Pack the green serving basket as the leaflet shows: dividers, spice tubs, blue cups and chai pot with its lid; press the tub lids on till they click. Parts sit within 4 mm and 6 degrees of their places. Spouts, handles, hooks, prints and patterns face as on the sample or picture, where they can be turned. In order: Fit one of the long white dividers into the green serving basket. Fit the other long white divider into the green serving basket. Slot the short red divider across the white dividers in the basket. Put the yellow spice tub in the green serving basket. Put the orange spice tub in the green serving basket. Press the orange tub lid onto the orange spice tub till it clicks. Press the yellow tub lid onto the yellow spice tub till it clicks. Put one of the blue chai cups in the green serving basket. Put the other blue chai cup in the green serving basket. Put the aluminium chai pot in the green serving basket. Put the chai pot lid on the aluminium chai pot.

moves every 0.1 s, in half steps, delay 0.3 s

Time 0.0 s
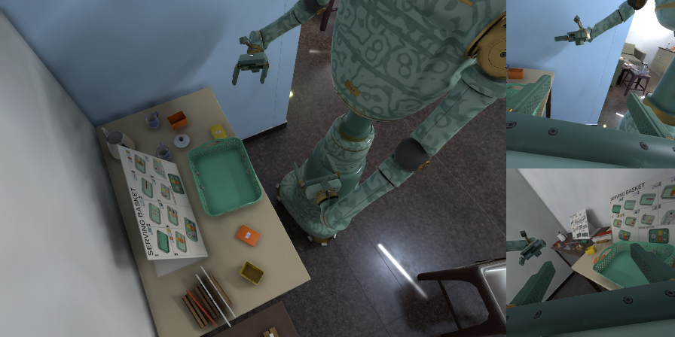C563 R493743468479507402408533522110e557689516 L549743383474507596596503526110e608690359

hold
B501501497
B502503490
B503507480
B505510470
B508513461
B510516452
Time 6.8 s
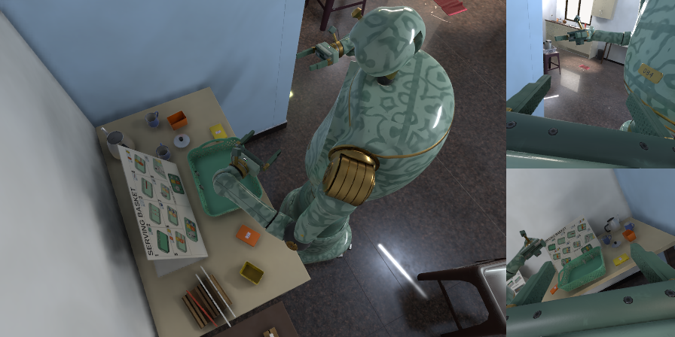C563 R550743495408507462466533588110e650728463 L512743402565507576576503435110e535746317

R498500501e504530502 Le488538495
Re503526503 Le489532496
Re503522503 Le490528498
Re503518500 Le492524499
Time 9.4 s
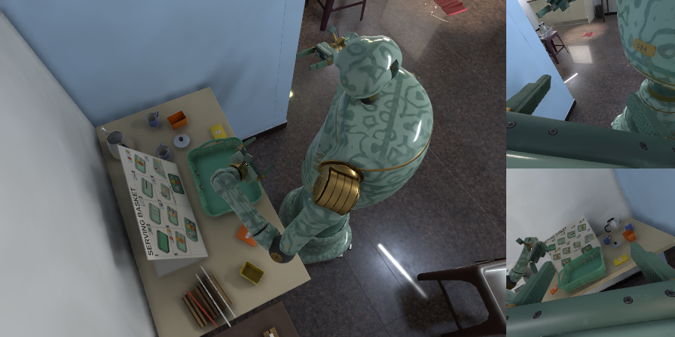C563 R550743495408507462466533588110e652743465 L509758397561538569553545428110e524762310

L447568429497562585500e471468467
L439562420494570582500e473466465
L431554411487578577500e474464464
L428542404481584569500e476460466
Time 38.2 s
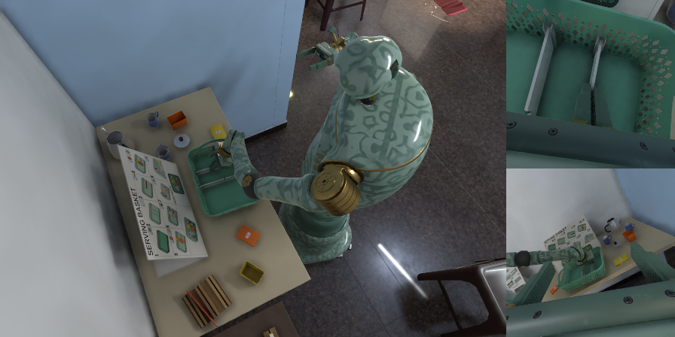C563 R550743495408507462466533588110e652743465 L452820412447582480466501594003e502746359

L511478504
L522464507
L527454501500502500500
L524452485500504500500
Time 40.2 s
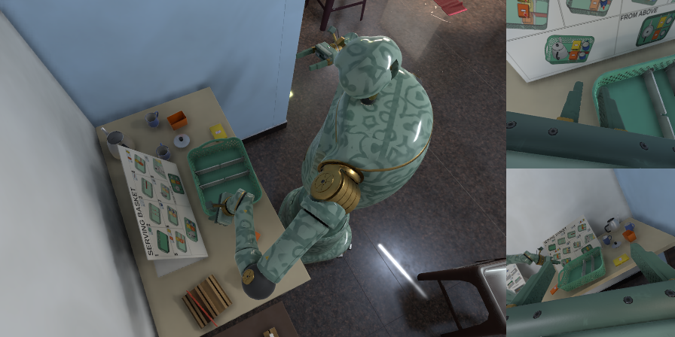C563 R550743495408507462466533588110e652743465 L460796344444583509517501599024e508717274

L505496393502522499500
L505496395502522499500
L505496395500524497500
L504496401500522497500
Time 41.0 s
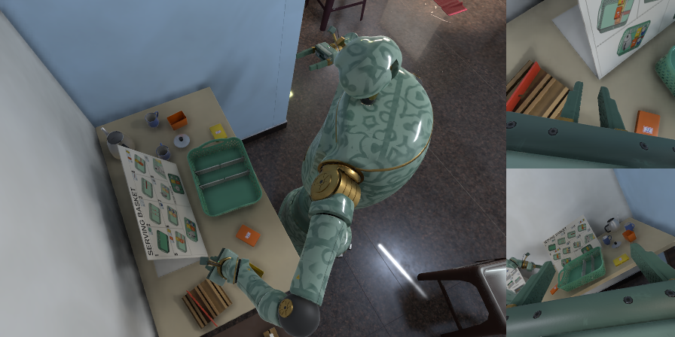C563 R550743495408507462466533588110e652743465 L461793299451583526547500588024e526691259

L500498463500510500500
L503500458500510500500
L502498432500514500500
L505496408500518500500
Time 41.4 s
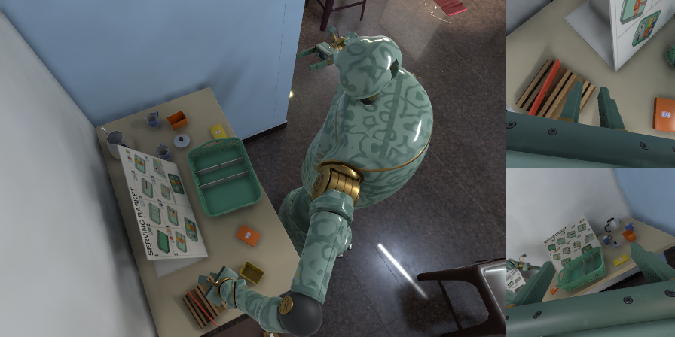C563 R550743495408507462466533588110e652743465 L461793288453583530554500584024e523685261

L507496401502520499500e482506507
L505496408502520499500
L502498429499516498500
L502498451499510498500
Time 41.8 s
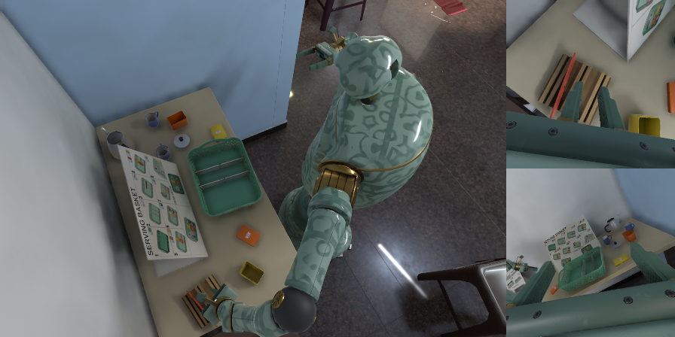C563 R550743495408507462466533588110e652743465 L462792275456583535562501578024e521683262

L502500475
hold
hold
hold
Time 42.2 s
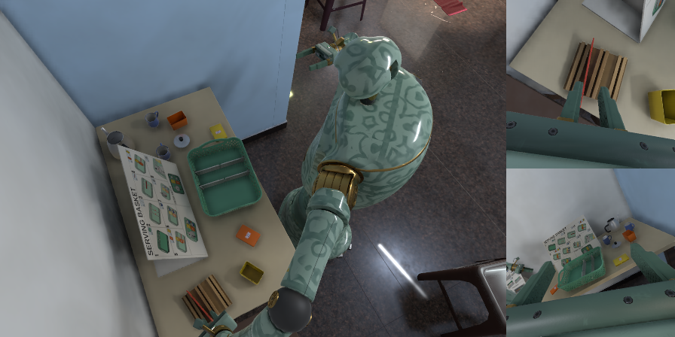C563 R550743495408507462466533588110e652744465 L462792258462583540571500570024e520688262

hold
L497520503
L494544505
L493568504
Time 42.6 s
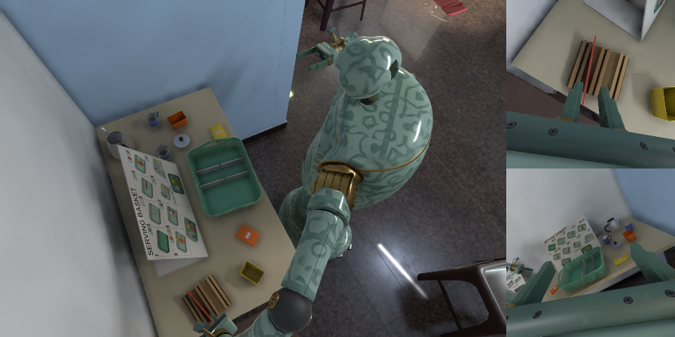C563 R550743495408507462466533588110e652744465 L462792258461583540571500570024e520688262

L490578504500498503500
L485578510
L480568517
L480552520
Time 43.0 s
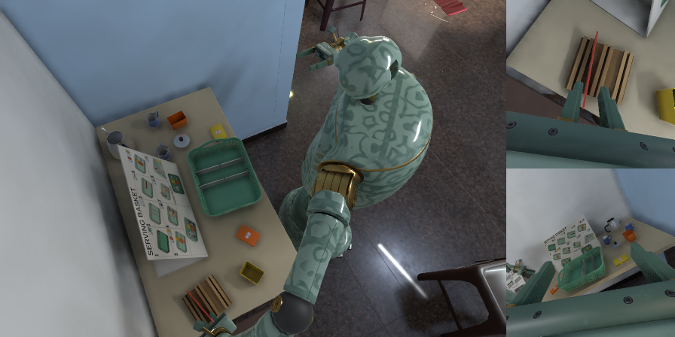C563 R550743495408507462466533588110e652744465 L461800259462583540572499570024e523699261

L485534516
L491516508
hold
hold
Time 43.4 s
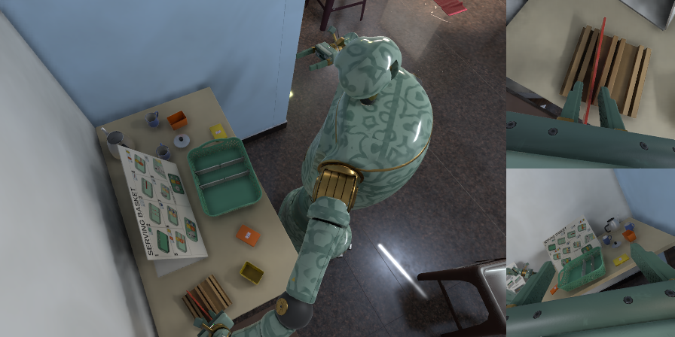C563 R550743495408507462466533588110e652744465 L457816263460583540571500570024e525720265

L500498500500500500476
hold
hold
hold
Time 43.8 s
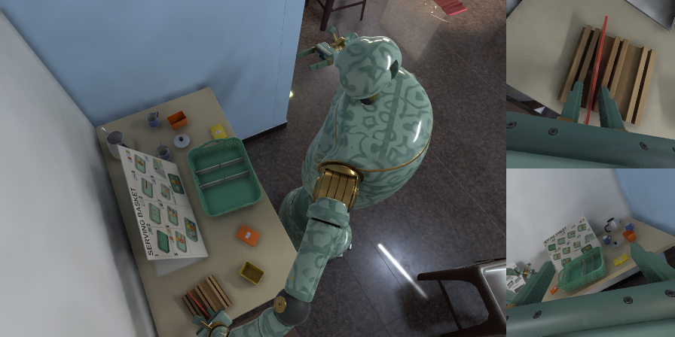C563 R550743495408507462466533588110e652744465 L457817263460583540571500570024e524721265

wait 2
L502478499
L502456499
L503438503
L505432515
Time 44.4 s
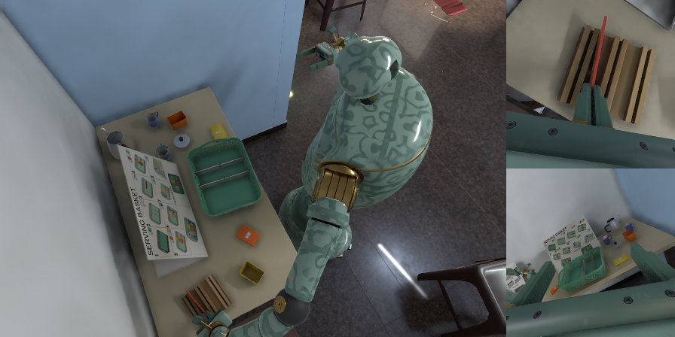C563 R550743495408507462466533588110e652744465 L457817263461583540571500570003e524721265

L517444538500504500500
L531460563502506499500
L544474581502508499500
L548482593503508500500
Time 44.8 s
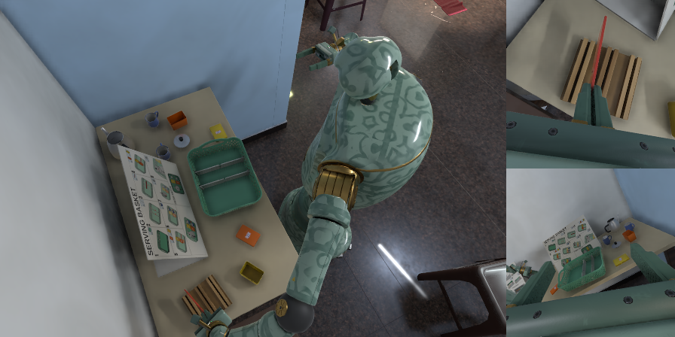C563 R550743495408507462466533588110e652744465 L457804265460583539571501571003e523701261

L551486599503508500500
L549486600502510499500
L546486603500510500500
L542488601500508500500
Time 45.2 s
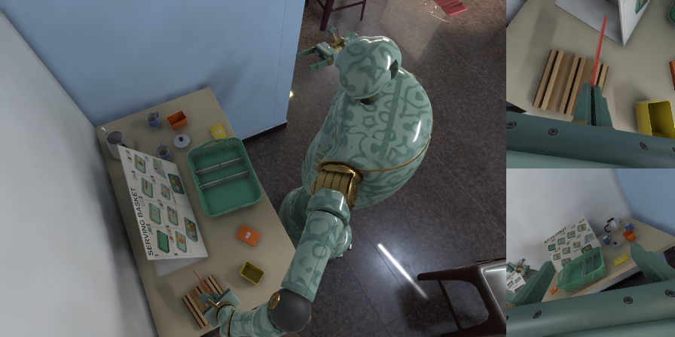C563 R550743495408507462466533588110e652744465 L465799280462583541574501567003e520689262

L535488596503508500500
L530488590503508500500
L526488594500508500500
L521488601500510500500
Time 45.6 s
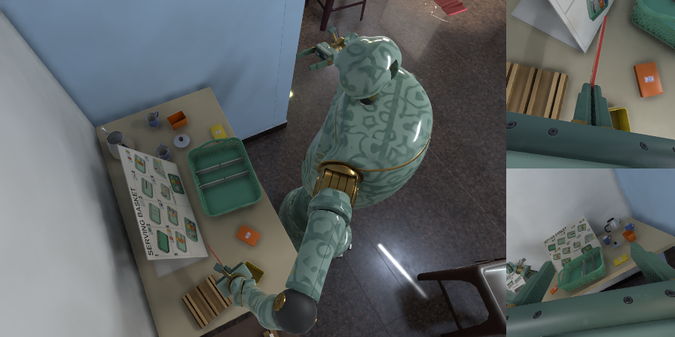C563 R550743495408507462466533588110e652744465 L475797302465583543578501562003e523686261

L518488606500510500500
L512488606500510500500
L503490608501508502500
L499492609503508500500
